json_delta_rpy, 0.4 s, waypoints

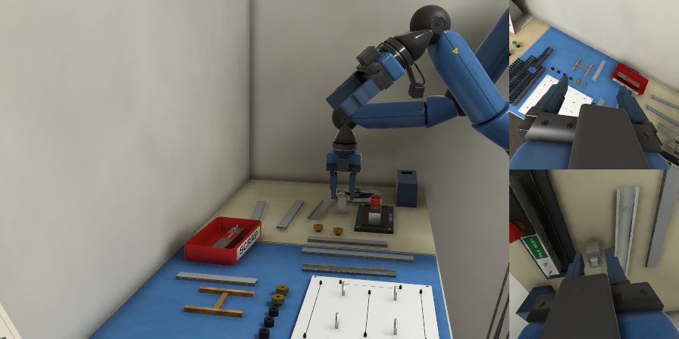R 565 -125 53, 0 0 -100, 100 10 0, 42. L 480 409 371, 68 33 -66, 44 -90 0, 94. Base. Camera 266 1574 497, 31 -93 -21, -95 -32 0

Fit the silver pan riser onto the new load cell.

{"right": {"position": {"x": 0.2, "y": 0.0, "z": -7.0}, "rotation": {"roll": 0.0, "pitch": -0.2, "yaw": -0.3}}, "left": {"position": {"x": 0.2, "y": 0.1, "z": 0.2}}, "base": {"forward": 0.1, "left": 0.4, "turn_left": 0.0}}
